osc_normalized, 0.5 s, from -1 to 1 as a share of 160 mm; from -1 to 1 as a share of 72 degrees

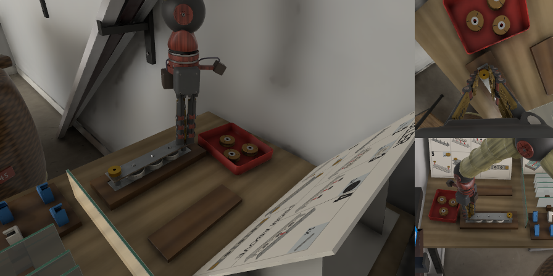R 526 271 67, -1 0 -100, 66 -75 -1, 24. Camera 790 -201 418, -32 76 -56, 91 42 5

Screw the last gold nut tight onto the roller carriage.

[0.006, -0.004, -0.002, -0.002, 0.000, -0.005, 0.41]
